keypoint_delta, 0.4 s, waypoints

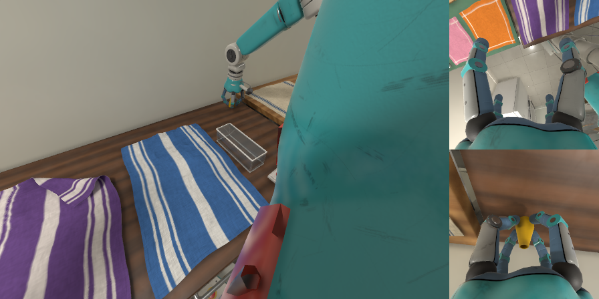R 36 350 654, -5 99 14, -100 -6 7, 25, tips 0 -18 123, 20 0 122, 0 21 123, -19 0 123. L -416 -83 -139, 0 100 0, 51 0 86, 126, tips 0 73 123, 73 0 123, 0 -73 123, -73 0 123. Base. Head -60 45. Camera 1227, 0 71 70, 100 0 0

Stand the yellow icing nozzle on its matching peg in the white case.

R513446474485499498515500496t500506497i491500497m500490496r509500496 L500500500500500500500500500 B500500500 E500500
